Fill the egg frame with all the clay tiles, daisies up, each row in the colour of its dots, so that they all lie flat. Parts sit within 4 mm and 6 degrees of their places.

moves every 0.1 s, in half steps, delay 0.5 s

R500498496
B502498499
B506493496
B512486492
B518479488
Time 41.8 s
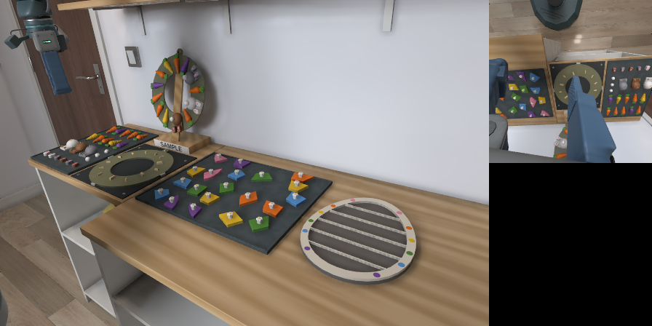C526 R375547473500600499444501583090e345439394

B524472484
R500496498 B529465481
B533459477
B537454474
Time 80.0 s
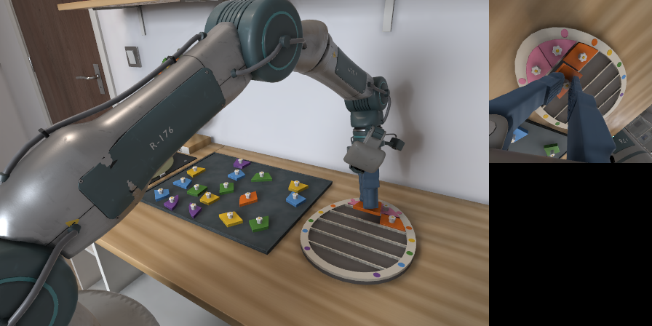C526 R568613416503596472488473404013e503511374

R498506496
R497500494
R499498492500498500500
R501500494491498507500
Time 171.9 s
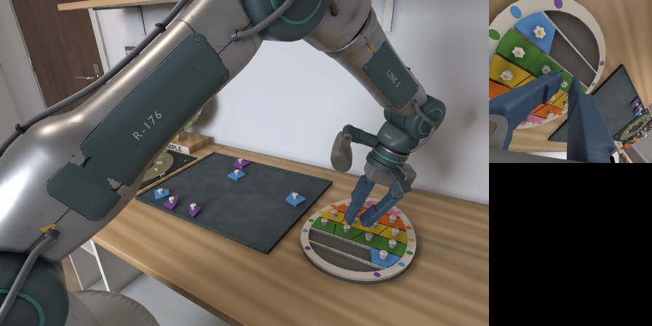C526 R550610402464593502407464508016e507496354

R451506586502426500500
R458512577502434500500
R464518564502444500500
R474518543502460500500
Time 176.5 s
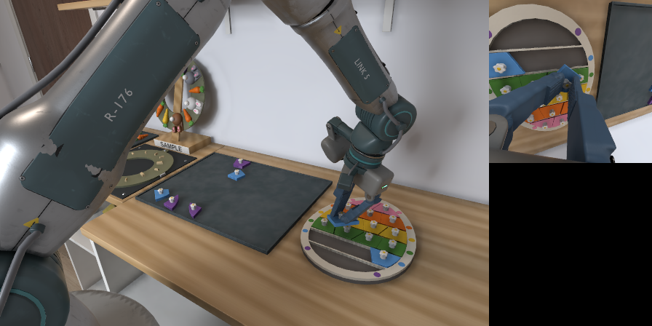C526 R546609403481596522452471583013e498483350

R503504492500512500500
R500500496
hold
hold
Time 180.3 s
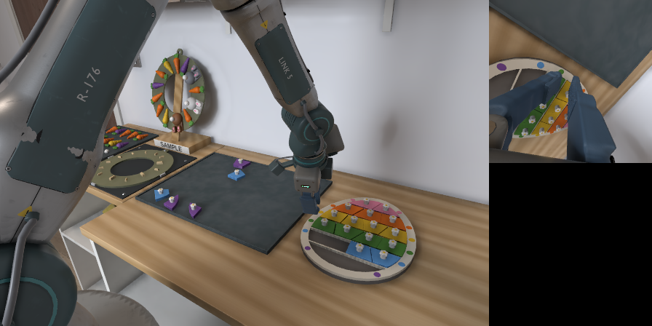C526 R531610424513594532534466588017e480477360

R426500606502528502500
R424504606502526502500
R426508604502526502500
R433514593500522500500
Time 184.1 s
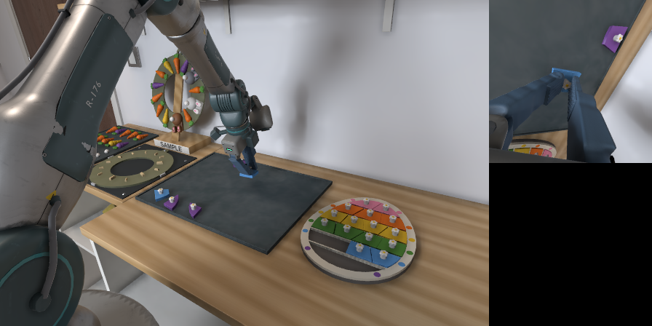C526 R501611468515594532547465581013e465486380

R561494385500434504500
R562494379500430504500
R564498379498430504500
R564502377498430502500
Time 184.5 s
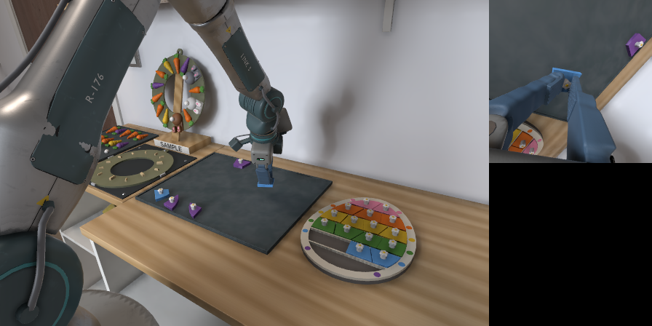C526 R511609451500594535516465592012e474481370

R562506381496432502500
R555510392496440502500
R545514413494450503500
R530516439496464500500
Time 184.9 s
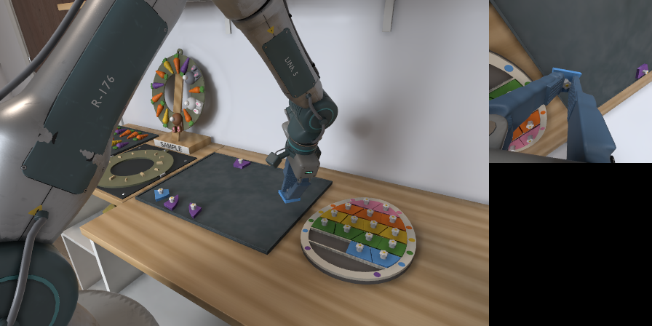C526 R523609429482593532476464590012e487481359

R516514464496478500500
R508506483498490498500
R501500494
R500498496
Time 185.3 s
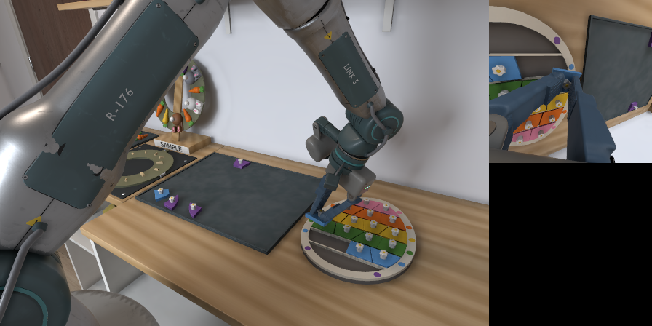C526 R536610406467592521439463570012e499486352

hold
hold
hold
R498508498500498500500
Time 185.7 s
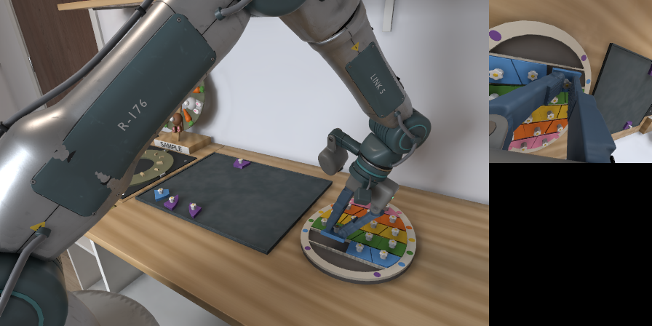C526 R541613397463592513428463559012e504489351

R498520498498498498500
R498524498498498498500
R500518498
R500512498
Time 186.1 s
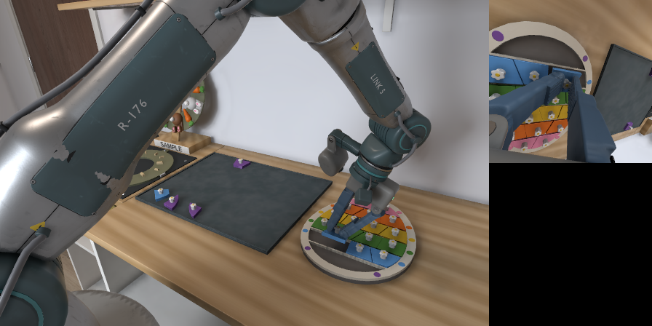C526 R541613397464592512428464559012e504489351

R500506498
R502502500
R502500502502500498500
R502502500511500491500
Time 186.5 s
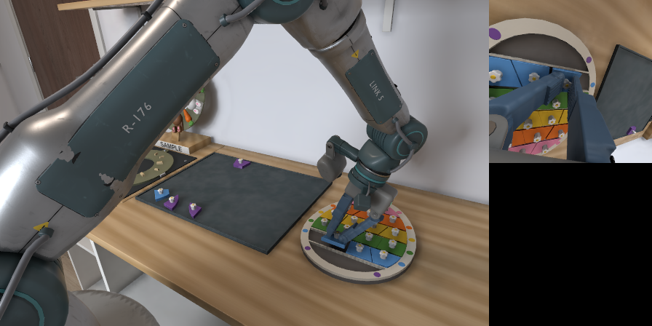C526 R541617397464593511427465558012e505491352

R500504498521500486500
R498504496517500488500
R496502496506500495510
R498500498500500500504
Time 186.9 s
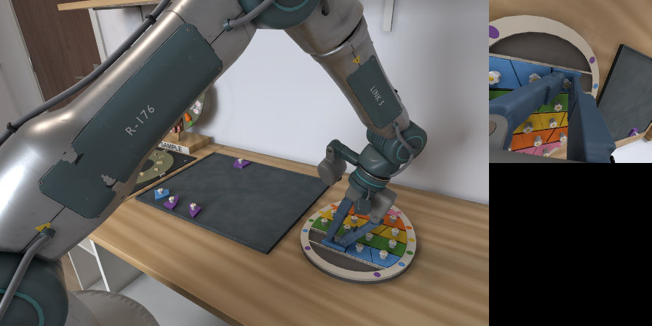C526 R542618397464593511427465558012e505493353

R498498498
hold
hold
hold
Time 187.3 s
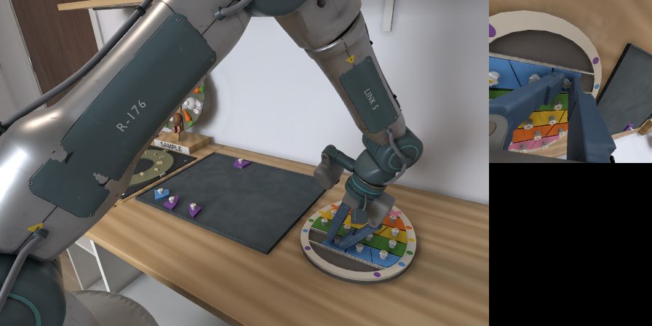C526 R541620397471593521424464555012e504489350

hold
hold
hold
R498478498
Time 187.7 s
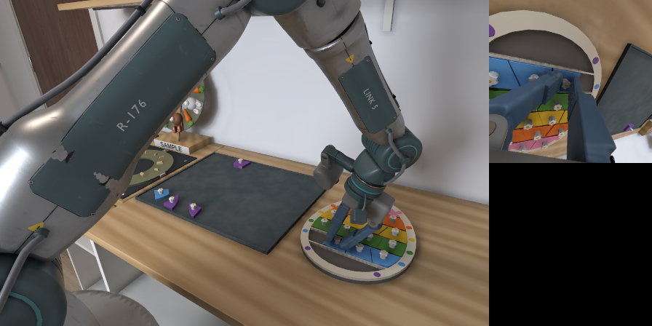C526 R541620397471594520424465555016e504489350

R494460499
R475458511500492498500
R450470525500482500500
R418478547500470500500
R397480559500462500500
R384484566500458500500
R384488566500458500500
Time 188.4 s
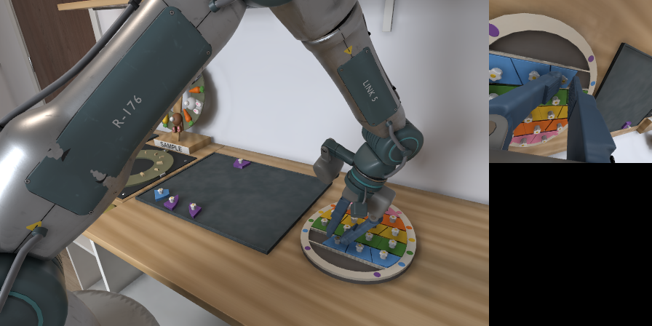C526 R541615397471594520424465555016e502487349

R386494564500456500500
R386496564500456502500
R384498564502458502500
R384498564502458502500
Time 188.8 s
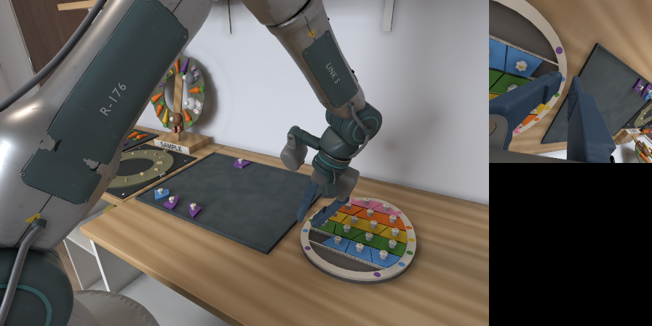C526 R523611407468594513414465536016e494483354

R386498564502458500500
R386498566500458500500
R386498564500458502500
R386498564500458502500
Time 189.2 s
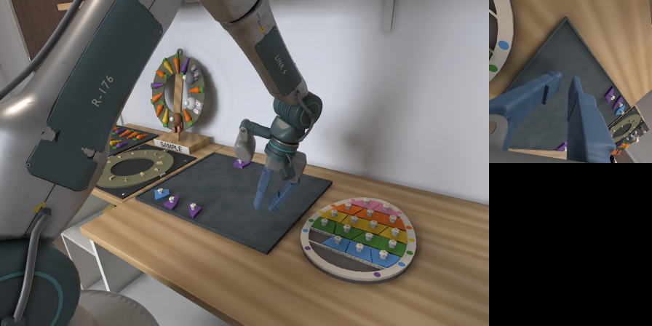C526 R500610420465594502407465509016e482481364

R388500564502458502500
R386502566502458502500
R388506564502458502500
R390508564500458500500
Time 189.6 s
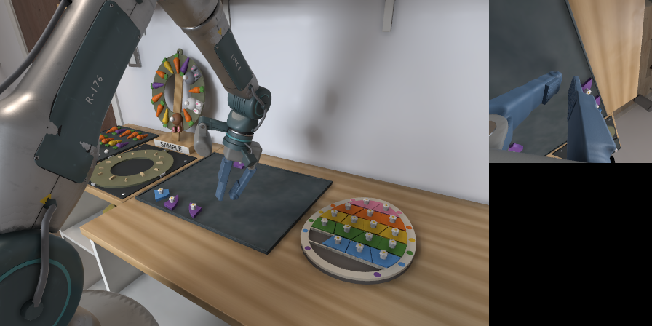C526 R477610434467594492408466480016e470483375

R401512556502464500500
R416516547502470502500
R443514532502478502500
R464510520500486502500
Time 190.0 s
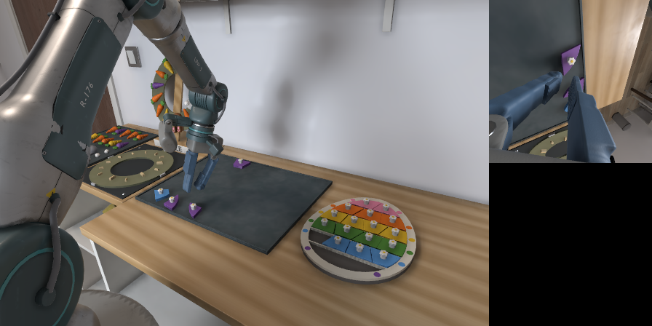C526 R454611447470594482419465454016e457489385

R483504508
hold
R500498498502500500500
hold
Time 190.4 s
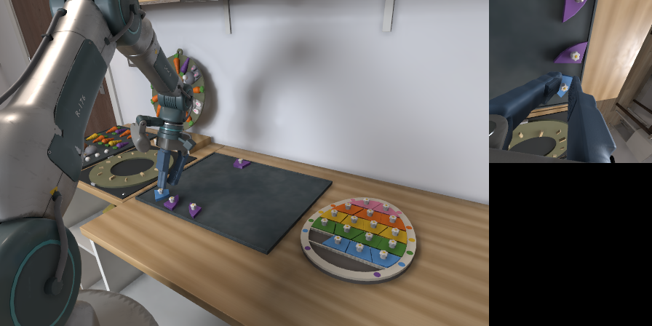C526 R435614458476594475433465435016e445498394

R498498498
hold
hold
hold
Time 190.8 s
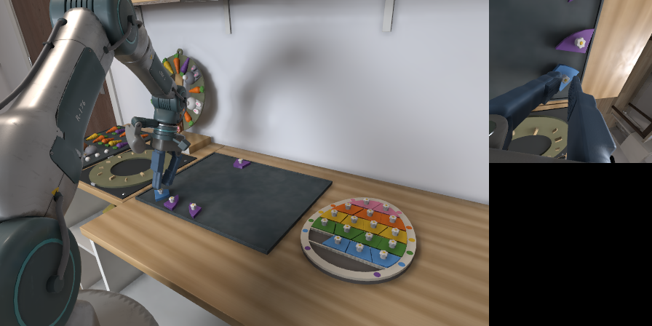C526 R431616460476594474436465432016e442502397

R495510492
R493522491500502500500
R493524491
R498514496
R498504498
R498500498500500500492
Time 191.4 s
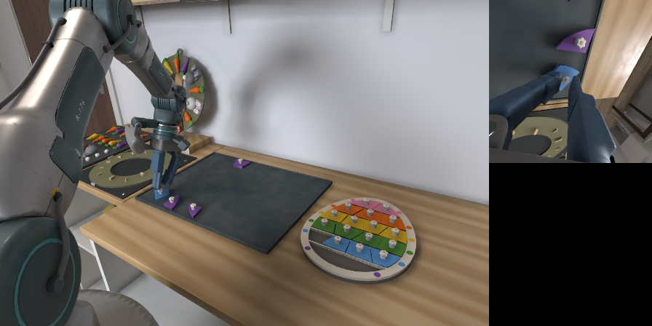C526 R431616460476594475436465432016e442502397

hold
hold
R500496498
R500496498
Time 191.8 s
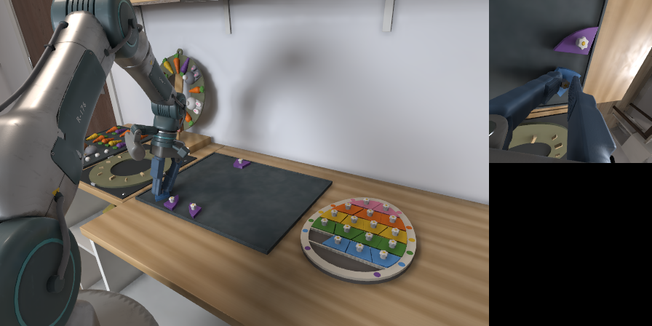C526 R431620459476594475435465432016e442503398

hold
R498494498502500500495
R498478498500500500504
R504460496500502500500
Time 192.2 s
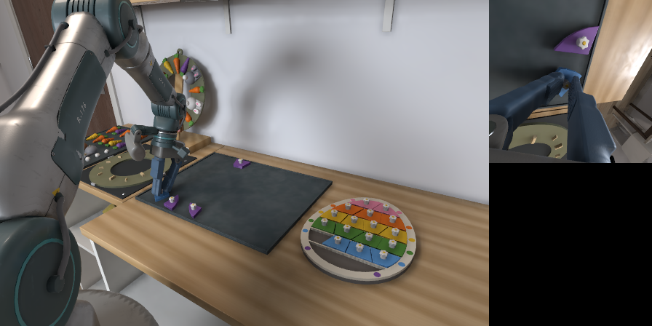C526 R430621459476594474435465432013e442503398

R522458484500516500500
R547466469500534498500
R580474454498556498500
R603476443498572496500
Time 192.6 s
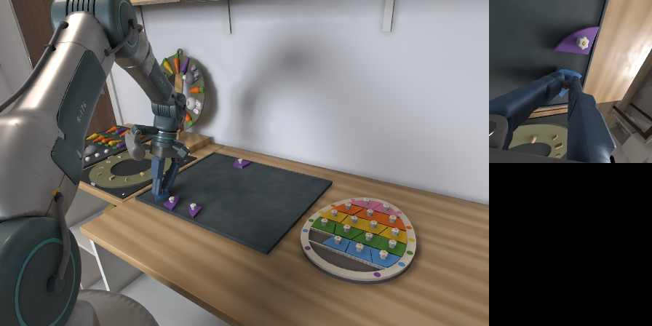C526 R430619459476594475435465432013e442502397

R616480436498582496500
R618484434498582496500
R616490434496582498500
R616494436496582498500
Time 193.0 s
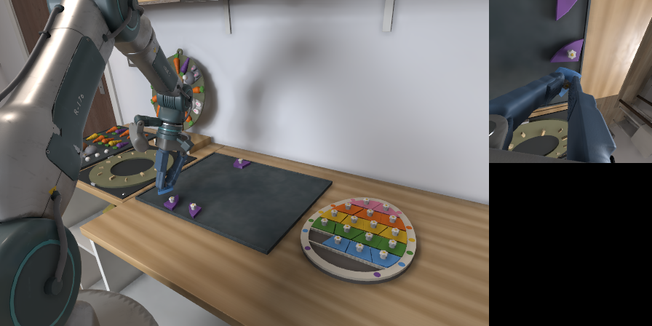C526 R437613455473594479425466444013e445497393

R618494436494582499500
R620494435494582497500
R620494435494582499500
R618494434496582498500
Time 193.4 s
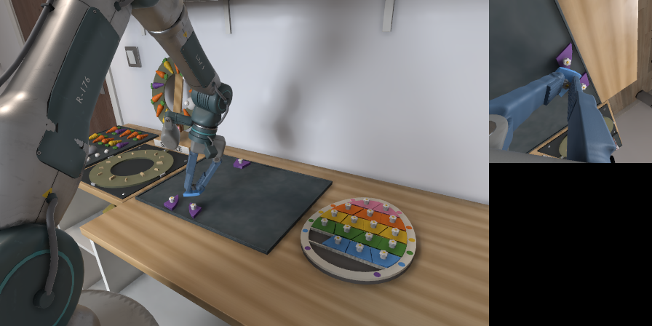C526 R461610443467594495406466494013e458485381

R620494433496582498500
R620496433496582500500
R622500435496582500500
R620506435496580502500
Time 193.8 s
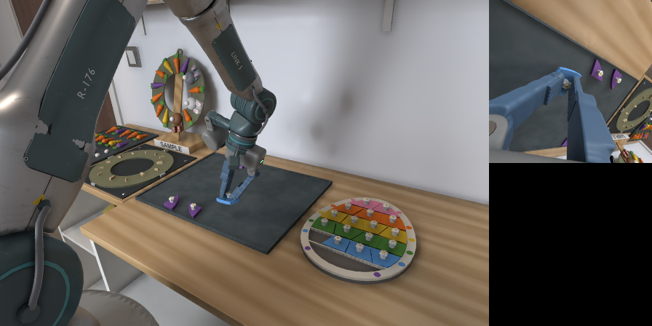C526 R485609430469594511419468549013e470479369

R606510441496572502500
R589514451496560500500
R563512465498542498500
R538510480500526498500
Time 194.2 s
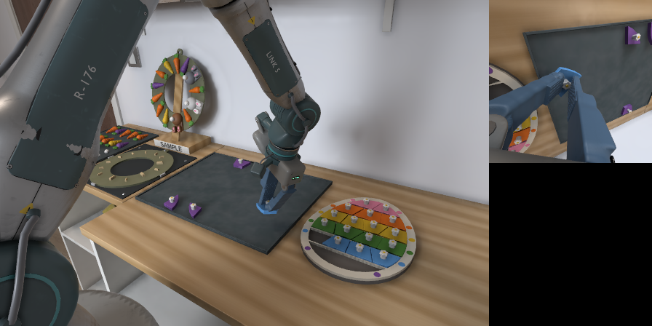C526 R510608418478595524461469586013e480475357

R517504490500512500500
hold
R500498498
R498498498500500498500
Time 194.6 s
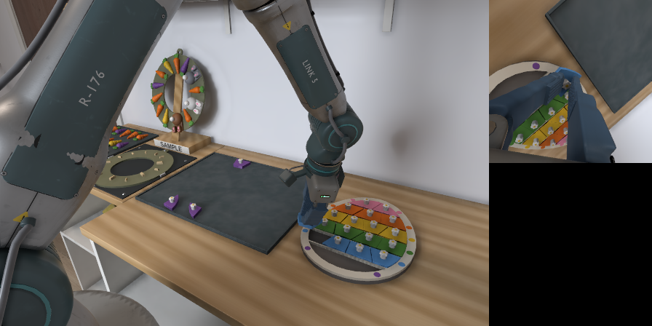C526 R531611407489595530506471595013e488476350

hold
hold
R498512498
R498526498
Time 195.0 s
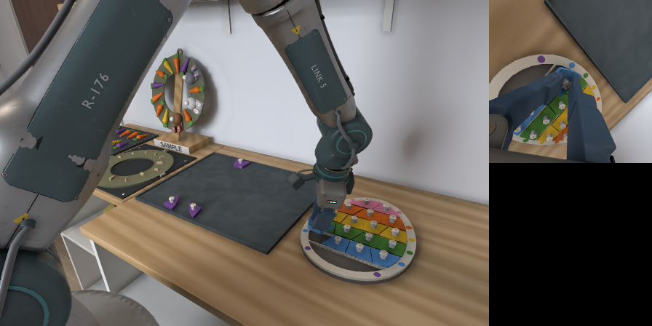C526 R535612405492595530514471595013e490477349

R498526498500502500500
R500514498
R504504496
R505502493500500498500
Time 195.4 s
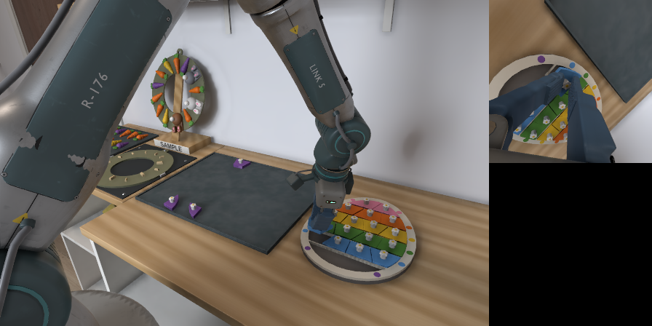C526 R535613405493595530514471595013e490477349

R506502495495498494500
R500504498493498491500
R498504502493500491500
R498500504499500494500
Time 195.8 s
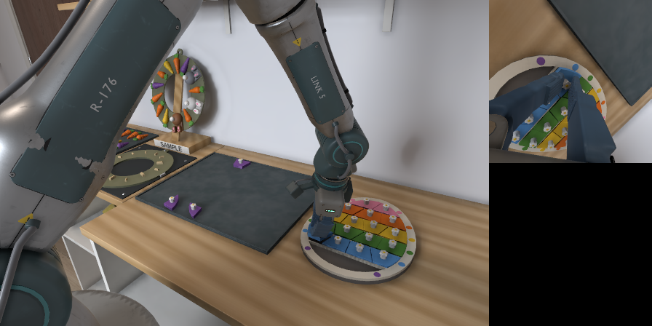C526 R535617405493595530515471595013e492480351

R500500502511500491500
R500502498521500486500
R500502496517500488500
R498502496506500495510
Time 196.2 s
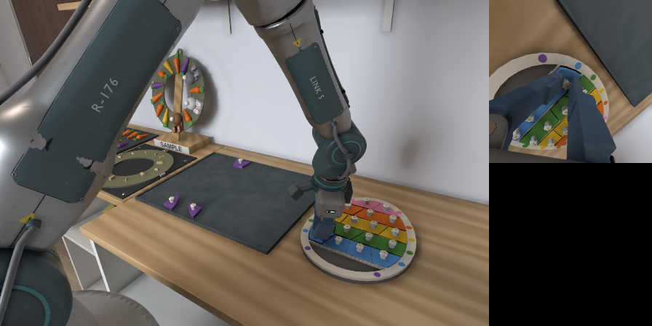C526 R536619405497596527513474596013e492480352

R496500498500500500504
hold
R496500496
hold
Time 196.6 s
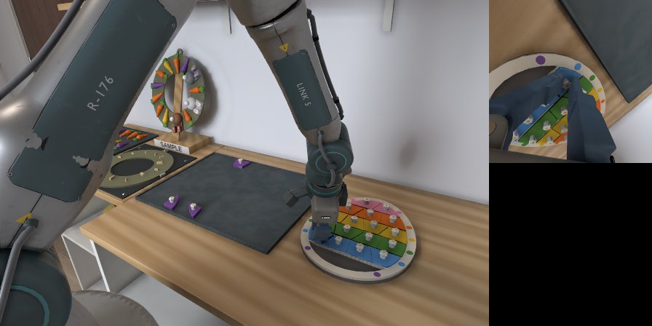C526 R536619405504594535511465593013e491479351

hold
hold
hold
hold
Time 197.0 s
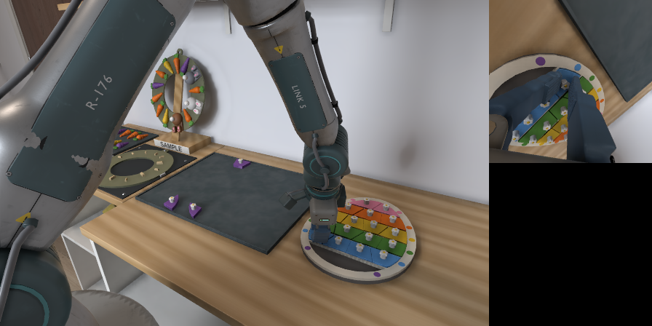C526 R535620405505593536510464593016e491479351

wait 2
R498480498
R494462501500498500500
R473456511500488500500
R446466524500474500500
R414476541500460500500
R389480552500448500500
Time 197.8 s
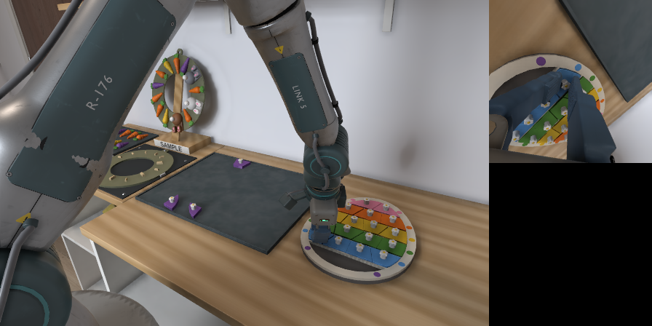C526 R535619405504593535511464593017e491479351

R375486559500442500500
R373490559500440500500
R375496557500438502500
R375496557500438502500
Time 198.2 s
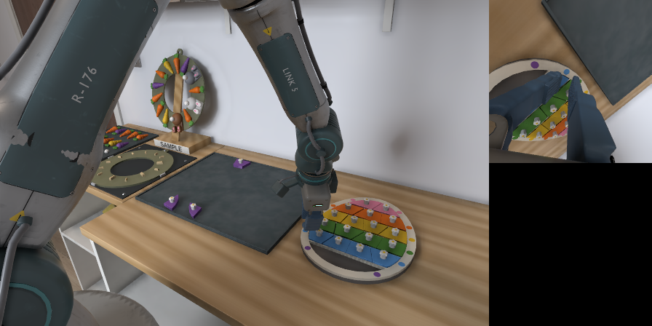C526 R528612408500593536499464593017e486474349

R375498557500440502500
R375498559500440502500
R375500557500440502500
R375500557500440502500
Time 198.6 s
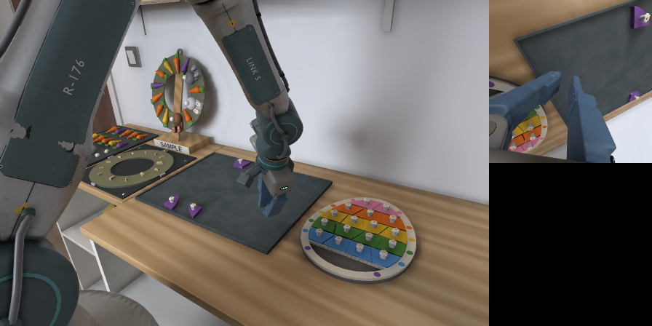C526 R503610420487594532462465586017e477472355

R375504557500440500500
R379508555500442500500
R392514549500448502500
R410516541500456502500
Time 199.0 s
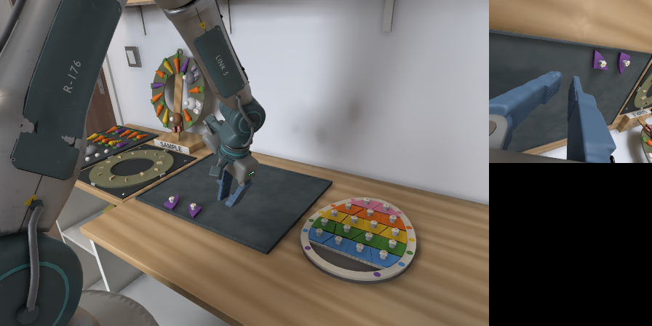C526 R478610432474594523430466563017e468474364

R437516529500468502500
R459512516502480502500
R483506506
R492502503502498500500
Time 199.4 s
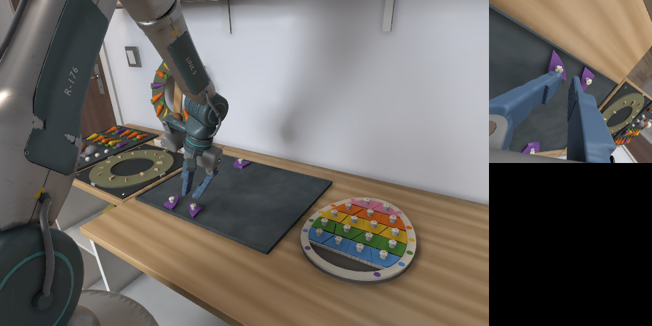C526 R454612443468594510411466529017e458478374

R498498500500500500500
hold
hold
hold
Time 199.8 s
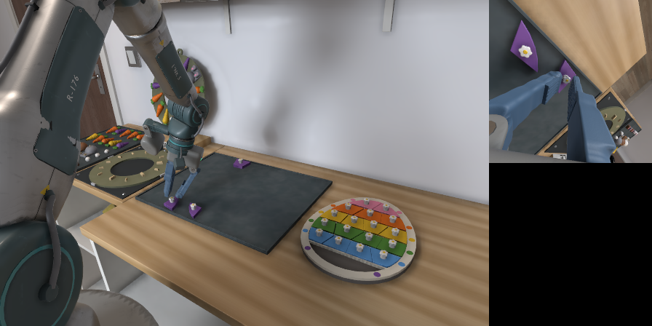C526 R442615448466594503407466511017e452484382

R492510499
R488522499
R490524497
R496514498
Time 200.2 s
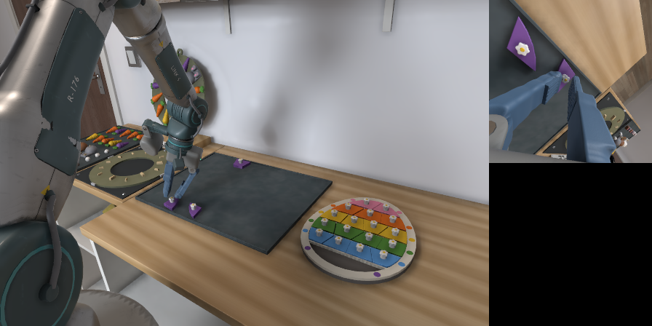C526 R442616449466594503407466510017e451485383

R500506498
R500500498502500500492
hold
R498496498500500500500
hold
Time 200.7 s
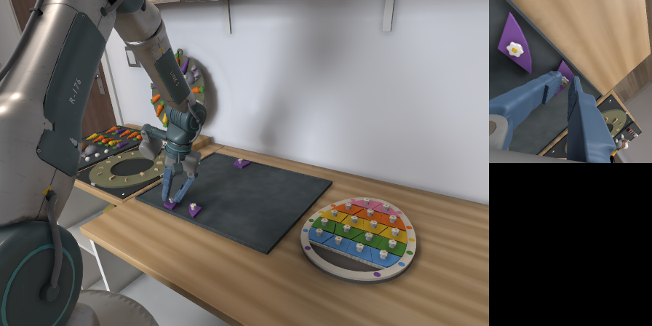C526 R440619449466594503407465510017e451487384

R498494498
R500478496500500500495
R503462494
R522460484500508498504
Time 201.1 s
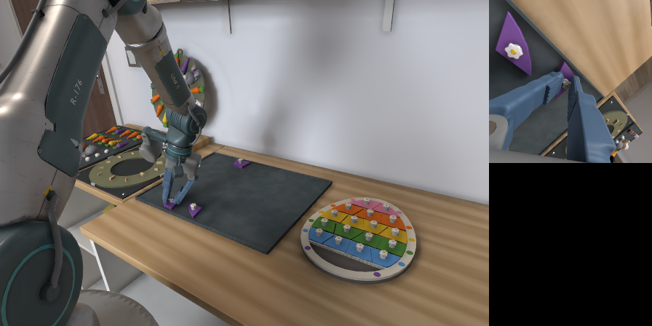C526 R440620449466594504407465510013e451487385

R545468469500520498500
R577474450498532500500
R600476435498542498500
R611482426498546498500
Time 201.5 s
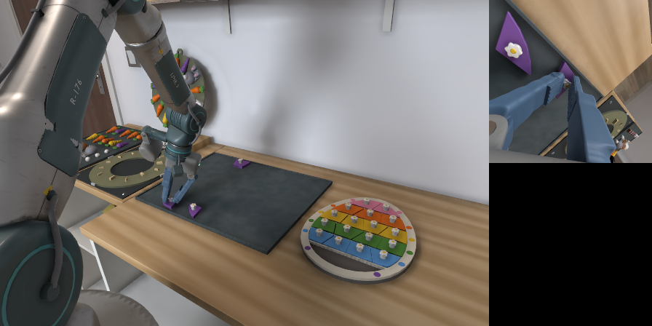C526 R440619449465594503407465510013e451486384

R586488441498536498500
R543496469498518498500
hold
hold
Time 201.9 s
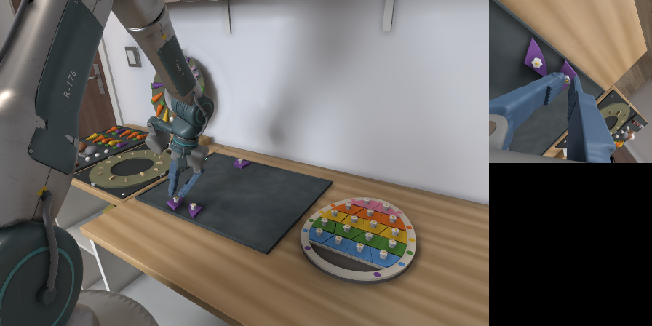C526 R449612443467594507409466522007e455480377

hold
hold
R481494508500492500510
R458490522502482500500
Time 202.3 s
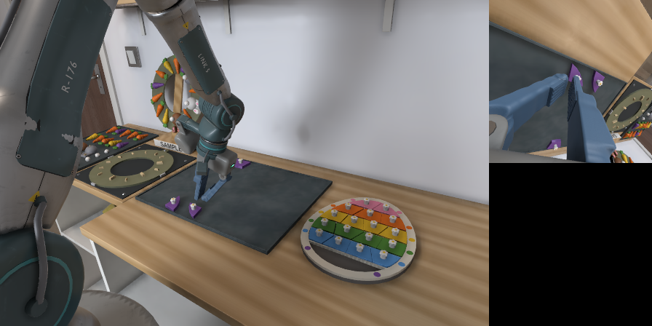C526 R467610433470594514417466544007e462475368

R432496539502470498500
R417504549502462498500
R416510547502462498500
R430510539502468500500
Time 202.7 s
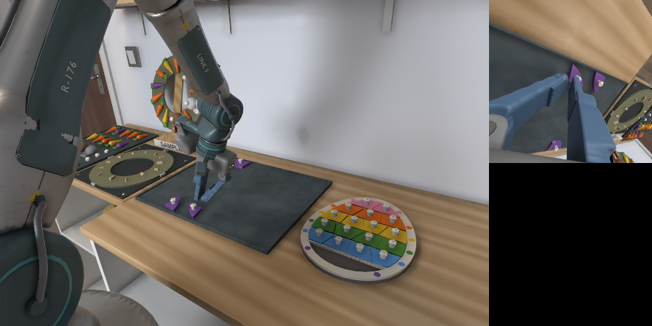C526 R466610433470594514416467544007e462475368

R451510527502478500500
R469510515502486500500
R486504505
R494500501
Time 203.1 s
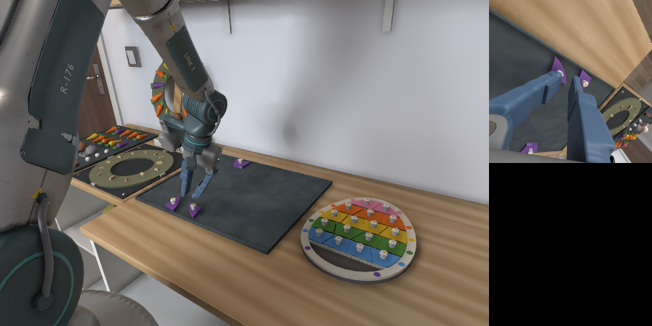C526 R454610440469595508409468527017e456477374

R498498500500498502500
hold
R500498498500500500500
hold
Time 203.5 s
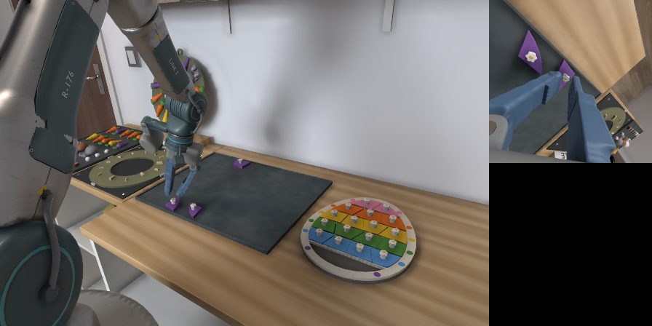C526 R443613446469595504406469511017e451482380

hold
hold
R494518499500500502500
R492538499501500506500
